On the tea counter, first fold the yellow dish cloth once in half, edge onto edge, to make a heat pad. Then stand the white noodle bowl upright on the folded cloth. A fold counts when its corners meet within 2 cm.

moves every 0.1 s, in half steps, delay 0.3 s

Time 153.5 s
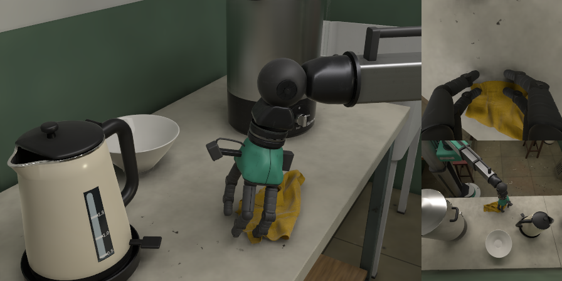C526 R509613407476597496481500598042t518471647i518529647m482529646r482471647e549554411

R499500504497500501500t500512500i500487500m500489501r500512500
R498500506t500512500i500487500m500488500r500512500
R499500504t500503499i500495498m500495499r500505499
R499500504t500511496i500484494m500484495r500516494
R498500506t500501500i500497499m500499500r500503499
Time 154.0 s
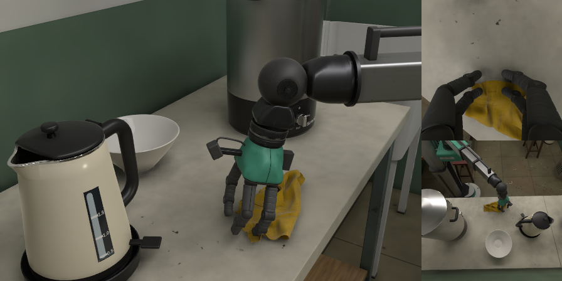C526 R509613408476597495481500598025t518480647i518521647m482522647r482479647e549554412

R498500506t500508498i500489497m500490497r500511497
R498500506t500497502i500505503m500504503r500495503
R500500506t500503499i500496499m500495499r500504499
R500500506t500496502i500507503m500505503r500494503
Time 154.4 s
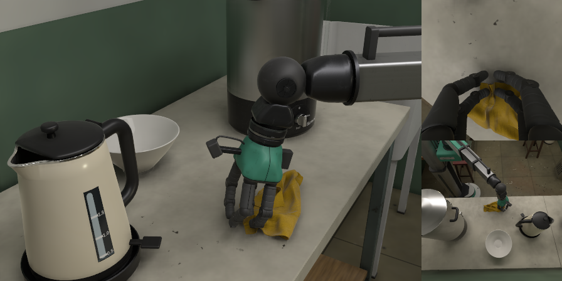C526 R509613409476597495481501598007t518487645i518510644m482512644r482489644e549554413

R498500506
R499500504m500504502r500495502
Rm500503500
R499500502i500501500m500503501
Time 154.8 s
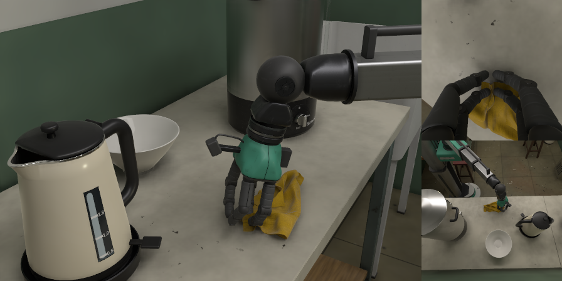C526 R509613410476597495481501598008t518487646i518511645m482512646r482488646e549554414

Rm500503501
Rm500503501
hold
Rm500503501
Rm500503501
Rt500505500i500495500m500497501r500506500
R499500502501500498500m500496501
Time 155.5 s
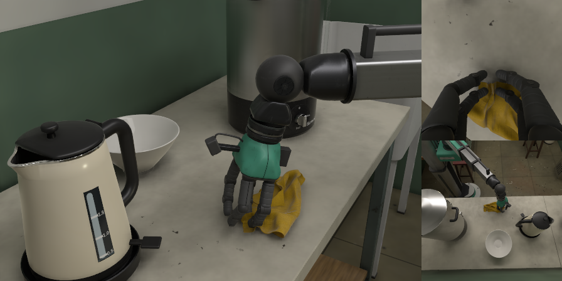C526 R509613410476597495481501598014t518485647i518515647m482514646r482485647e548554415

R499502504t500505500i500495500m500496500r500506500
R499502504t500505500i500495500m500495500r500506500
Rt500505500i500495500m500495500r500506500
R499500502t500505500i500495500r500506500
Rt500505500i500494500m500495500r500506500
Rt500506500i500494500m500500499r500507499
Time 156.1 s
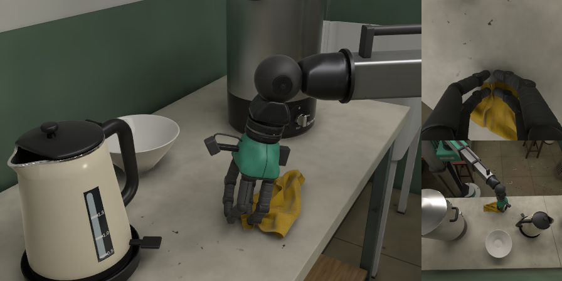C526 R509613411477597495481500598001t518492647i518509647m482509646r482491647e548554415

Rt500504499i500495499m500498499r500504499
Rt500509495i500486493m500487495r500514494
R499502504t500518490i500474485m500474488r500526486
Rt500526484i500463475m500464478r500537476
Rt500527483i500462473m500462475r500539473
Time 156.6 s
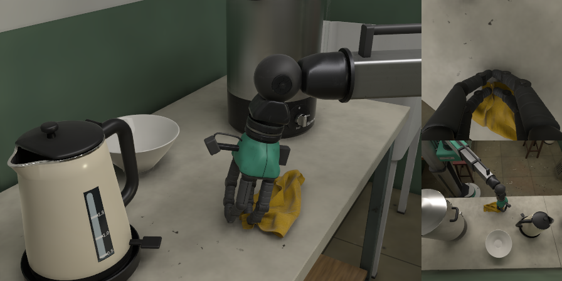C526 R509613411477597495481501598000t518496647i518506648m482508647r482493648e548554415

Rm500462475
Ri500462473
Rt500526483
R497498501
R497484501e501484503
R499468502e501466503
R502454501e504458501
R500456500e500456500
R501466498e500466500
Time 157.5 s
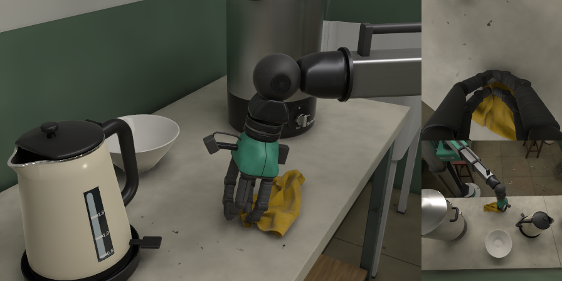C526 R508611411477597495481501598000t518497647i518506648m482508647r482493647e548550416

R501484498e500482500
R500496500
hold
hold
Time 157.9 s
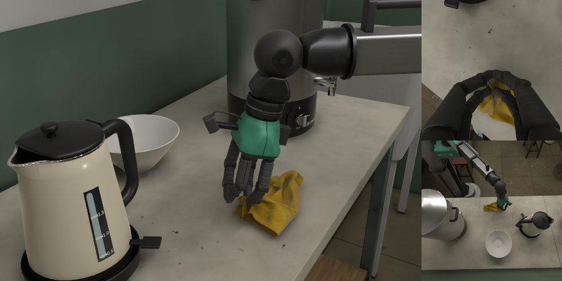C526 R509603411477597495481501598000t518497647i518506648m482508647r482493647e548543415

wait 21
R508500496500504500500
R517500493500508500500
R529500491500512500500
R534500489500516500500
R534500487500516500500
